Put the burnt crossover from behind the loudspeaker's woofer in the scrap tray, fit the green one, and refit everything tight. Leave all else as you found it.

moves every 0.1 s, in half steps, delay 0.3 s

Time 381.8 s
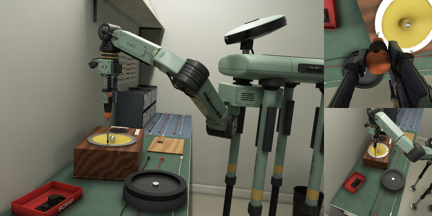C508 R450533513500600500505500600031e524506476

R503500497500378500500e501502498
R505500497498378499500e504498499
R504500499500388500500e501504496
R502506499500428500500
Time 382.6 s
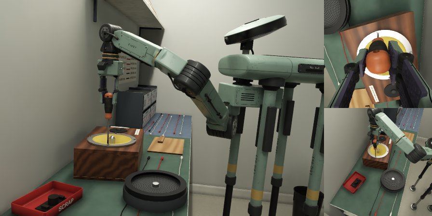C508 R451534512500600500403500524031e525506475

R498504501500624500500
R498504501500624500500e481528495
R498504501500624500500e486516498
R499504504498624499500e494506500
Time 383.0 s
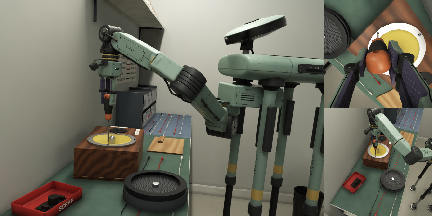C508 R450534513500600500434500575031e522511474

R499504504498622499500e498502501
R499504502498622499500e500502500
R500504500500624500500e501502498
R500504500500624500500e501502498
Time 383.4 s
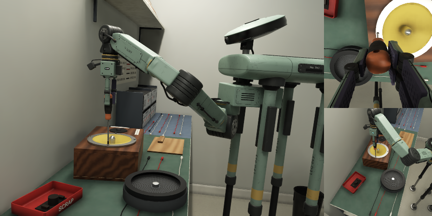C508 R450534514500600500523500597031e519514473

R502504501498622501500e501502498
R502504501498622501500e501502498
R502504501499624502500e503500497
R501504498499624502500e503500497
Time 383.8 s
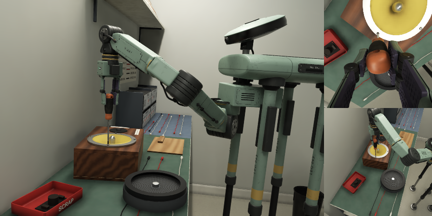C508 R450534514500600500589500546031e519515473

R501504498499622502500e503500497
R501504498499626502500e503502497
R501504498499624502500e505500497
R501504498499624502500e503502497
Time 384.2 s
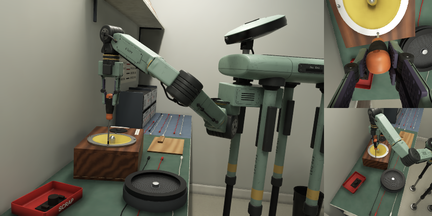C508 R451534514500600501593500463031e519515473

R499504498499622502500e505502495
R499504498499622502500e505500495
R499504498501616502500e505498497
R499504498501576502500
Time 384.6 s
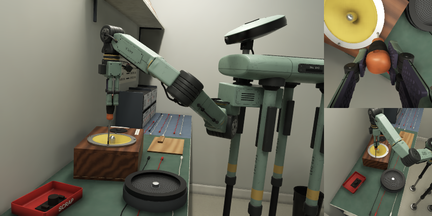C508 R452534514501600500543500410031e520515473

R498504499
hold
R498504501500502500500
hold
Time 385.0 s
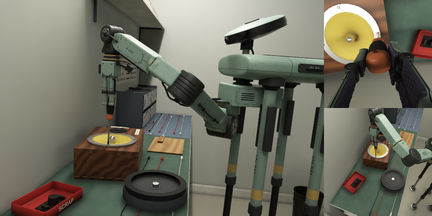C508 R452534513500600500479500402031e520515472

hold
R498496501
R498490501501492502500e507484504
R499488502499454502500e517472507
R501492502499410502500e523464508
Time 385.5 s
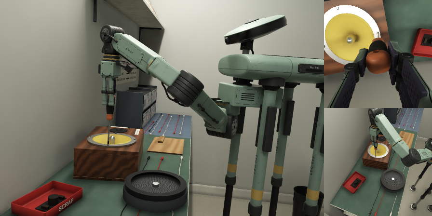C508 R452534513501600500479500402031e520515472

R501498504500384500500e524462511
R499500504502378501500
R497500503502378501500e509484506
R498500501500378500500e498500501
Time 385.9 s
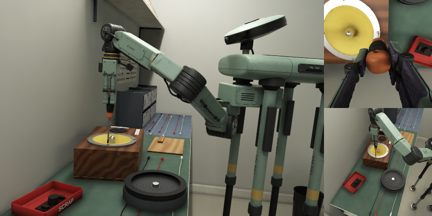C508 R452532513500600500509500400031e523510474

R496500501500378500500e497498503
R496500501500380500500e495500503
R496498501500378500500e499496504
R496500499500380500500e496502501
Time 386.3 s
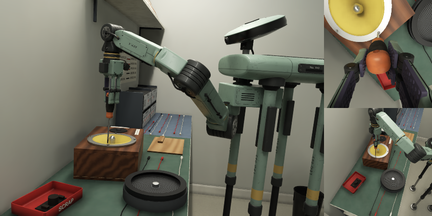C508 R451533514500600500587500451031e525506475

R496500499500376500500e498500501
R497500497500380500500e499500502
R497500497500380500500e498500501
R499500498500380500500e502498501
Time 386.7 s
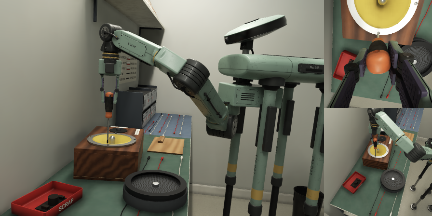C508 R450532514500600500594500534031e524506476

R499500496500380500500e501502498
R502500494500380500500e502500499
R501500496500378500500e501502498
R501500496498378499500e501502498
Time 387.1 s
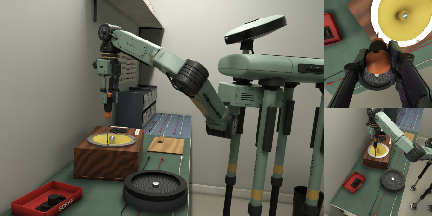C508 R450533514500600500545500589031e524506476

R503498497500380500500e502498501
R503498497500378500500e502502499
R505500497500378500500e506496500
R502502499500388500500e501502496
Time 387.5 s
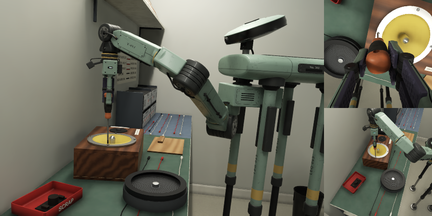C508 R450533512500600500453500588031e525506476

R502506499500428500500
R500512500500478500500
R500510500500542500500e488522491
R498506501500590500500
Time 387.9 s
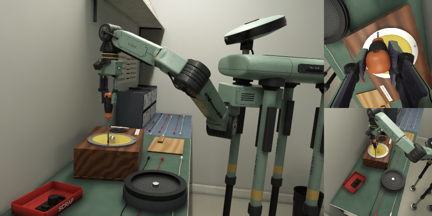C508 R450533512500600500404500528031e525506475

R496504501500614500500e479528494
R496504501500622500500
R497504503500624500500
R497504503498622499500e486520498
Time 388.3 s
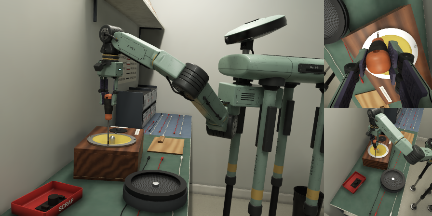C508 R450534512500600500419500559031e522511474

R499504504498624499500e494508500
R499504502500626500500e501502498
R500504500500622500500e501502498
R500504500500622500500e501502498
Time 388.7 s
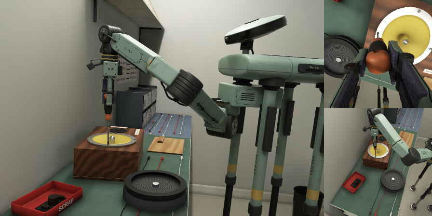C508 R450534513500600500492500600031e519514473

R501504502498624501500e501502498
R501504502498624501500e501502498
R502504501498624501500e501502498
R500504500500622500500e505502497
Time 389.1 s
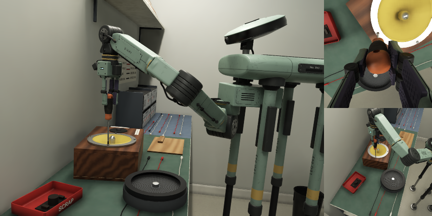C508 R450534514500600501569499572031e519515473

R501504498499624502500e505500497
R501504498499624502500e505500497
R501504498499624502500e503502495
R501504498499624502500e503502495
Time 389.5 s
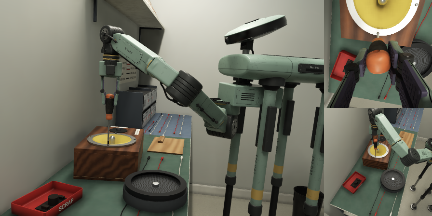C508 R451534514500600500600500505031e519515473

R501504498499624502500e505502495
R501504498499624502500e505502495
R499504498499626502500e505500497
R499504498502614501500e505500497
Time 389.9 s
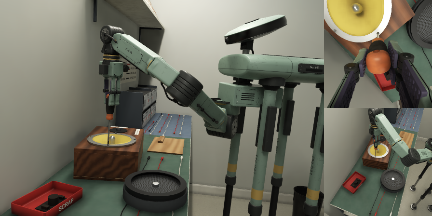C508 R452534514501600500562500421031e520515473

R499504498502574501500
R498504499502534501500
hold
hold
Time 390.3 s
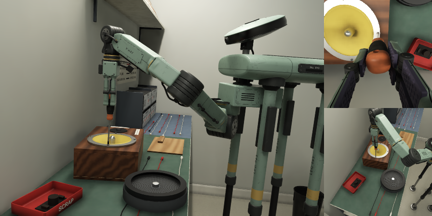C508 R452534513500600500485500401031e520515472

R499496502
R499488502499492502500e507484504
R499488504499454502500e517470507
R501494502500410500500e523464508
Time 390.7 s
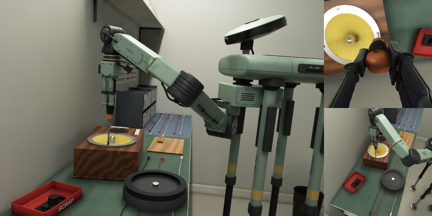C508 R452534513501600500479500402031e520515472

R499500502502384501500
R497500503502380501500
R497498503500380500500e508482508
R497498503500378500500e499496504
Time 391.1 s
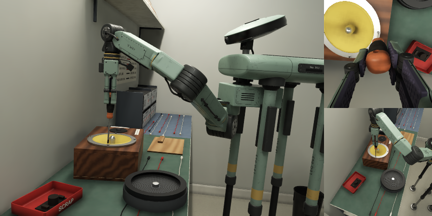C508 R452533514500600500520500402031e523510474

R496500501500378500500e499498502
R496500501500378500500e495500503
R496500501500378500500e499496504
R496500499500378500500e498502501
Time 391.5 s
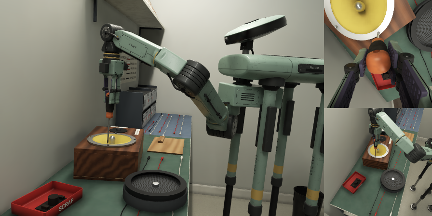C508 R451533514500600500592500460031e525506475

R497500497500380500500e498500501
R497500497500380500500e498500501
R497500497500380500500e498502499
R499500498500376500500e502498501
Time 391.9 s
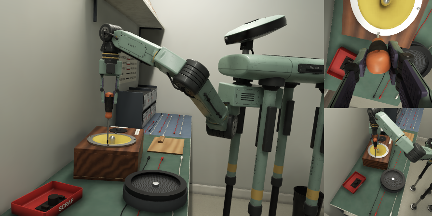C508 R450533514500600500590500544031e524506476

R499500496500378500500e498502499
R501498496498380499500e502500501
R501500496500380500500e501500498
R501500496500380500500e501502496
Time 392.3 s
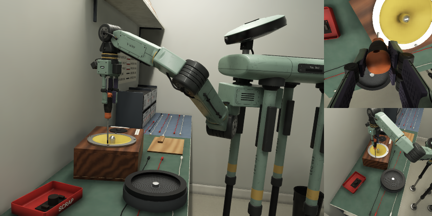C508 R450533513500600500526500597031e524506476

R501500496500378500500e507498498
R503500497500380500500e502502499
R505498497500378500500e504498499
R505500497500386500500e502506494
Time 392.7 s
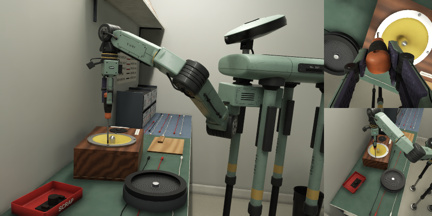C508 R450533512500600500444500583031e525506475

R502508499500426500500
R502516501500468500500
R500512500
R500506500
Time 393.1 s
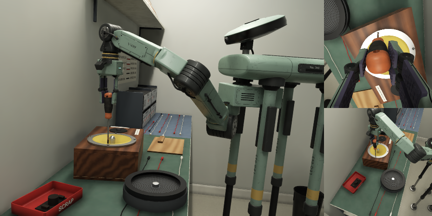C508 R451533512500600500403500524031e525507475

hold
hold
R498506499501548498500
R496506501501596498500
R496506501501622498500
